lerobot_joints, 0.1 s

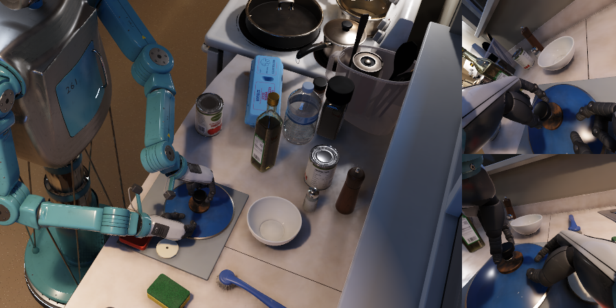R joints 3 17 -9 98 47 -41 30, 479 -145 38, 18 76 -62, 97 -22 0, 9, tips 18 29 124, 16 64 124, 7 44 73. L joints 66 -21 -86 47 29 -96 111, 490 -83 79, 0 0 -100, -75 -67 0, 7, tips -4 -33 124, 33 -65 125, 6 -43 72. Torso joints 444. Camera 814 -1000 1448, -16 61 -77, 94 33 6
{"right_j1.pos": 2.9, "right_j2.pos": 17.2, "right_j3.pos": -9.4, "right_j4.pos": 97.9, "right_j5.pos": 46.6, "right_j6.pos": -40.8, "right_j7.pos": 29.7, "right_grip.pos": 10, "right_thumb_x.pos": 18.3, "right_thumb_y.pos": 29.3, "right_thumb_z.pos": 123.8, "right_index_x.pos": 16.4, "right_index_y.pos": 63.6, "right_index_z.pos": 124.2, "right_middle_x.pos": 6.6, "right_middle_y.pos": 43.6, "right_middle_z.pos": 72.6, "left_j1.pos": 66.5, "left_j2.pos": -21.0, "left_j3.pos": -86.4, "left_j4.pos": 46.8, "left_j5.pos": 28.9, "left_j6.pos": -96.4, "left_j7.pos": 110.7, "left_grip.pos": 7, "left_thumb_x.pos": -3.8, "left_thumb_y.pos": -32.6, "left_thumb_z.pos": 124.4, "left_index_x.pos": 33.3, "left_index_y.pos": -65.1, "left_index_z.pos": 125.5, "left_middle_x.pos": 6.3, "left_middle_y.pos": -43.4, "left_middle_z.pos": 71.9, "t1.pos": 443.8}

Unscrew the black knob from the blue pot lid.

{"right_j1.pos": 2.9, "right_j2.pos": 17.0, "right_j3.pos": -9.7, "right_j4.pos": 97.2, "right_j5.pos": 46.3, "right_j6.pos": -40.8, "right_j7.pos": 29.6, "right_grip.pos": 15, "right_thumb_x.pos": 15.2, "right_thumb_y.pos": 26.3, "right_thumb_z.pos": 124.5, "right_index_x.pos": 15.6, "right_index_y.pos": 66.8, "right_index_z.pos": 125.7, "right_middle_x.pos": 6.6, "right_middle_y.pos": 43.7, "right_middle_z.pos": 72.8, "left_j1.pos": 66.5, "left_j2.pos": -21.1, "left_j3.pos": -86.4, "left_j4.pos": 46.5, "left_j5.pos": 28.9, "left_j6.pos": -96.2, "left_j7.pos": 110.6, "left_grip.pos": 3, "left_thumb_x.pos": 6.3, "left_thumb_y.pos": -34.6, "left_thumb_z.pos": 123.9, "left_index_x.pos": 25.8, "left_index_y.pos": -63.2, "left_index_z.pos": 124.5, "left_middle_x.pos": 6.3, "left_middle_y.pos": -43.4, "left_middle_z.pos": 72.0, "t1.pos": 443.5}
